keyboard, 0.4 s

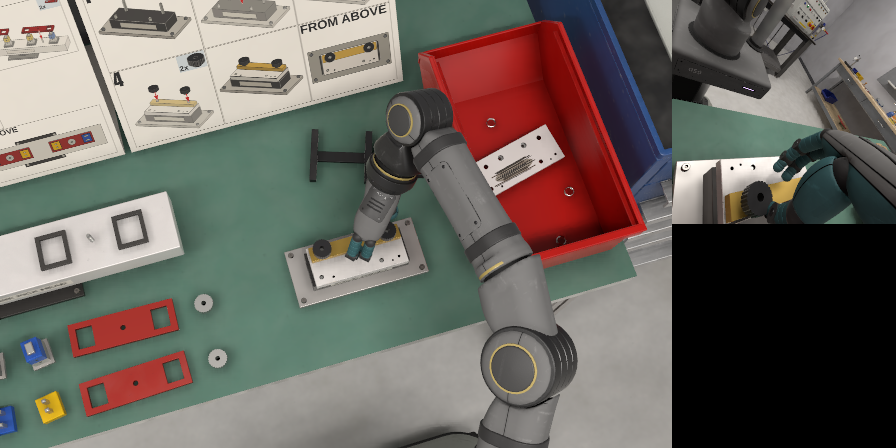R 60 1191 353, 0 100 1, -55 1 -83, 27, tips 7 22 103, 20 62 105, 6 62 105. Base. Camera 1264, 1 95 30, 100 -1 0

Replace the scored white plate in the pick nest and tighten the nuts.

> d15 r1 w8 z11 thumb 5 -3 1
